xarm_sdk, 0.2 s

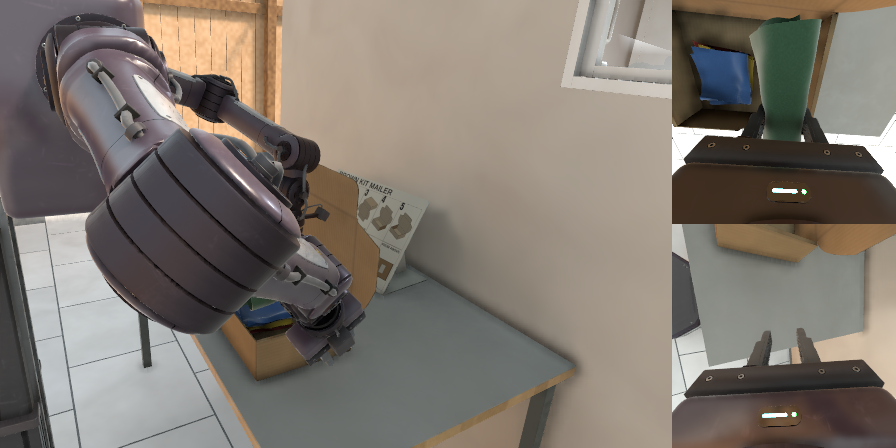R 379 -211 1000, 47 37 -80, 85 4 52, 36. L 413 76 977, 0 0 -100, 5 -100 0, 47. Base. Camera 30 -777 1461, 47 81 -34, 87 -48 6
right.set_servo_cartesian([379.0, -210.6, 1000.0, 147.0, -17.2, 103.7])
right.set_gripper_position(276)
left.set_servo_cartesian([413.1, 76.5, 977.2, 179.8, -0.2, 2.8])
left.set_gripper_position(366)
base.move(0.0, 0.0, 0.0)

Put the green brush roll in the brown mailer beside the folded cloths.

right.set_servo_cartesian([379.3, -210.8, 999.9, 147.0, -17.2, 103.7])
left.set_servo_cartesian([425.1, 71.2, 966.8, 179.9, -0.2, 3.0])
left.set_gripper_position(321)
base.move(-0.1, 0.2, 0.0)
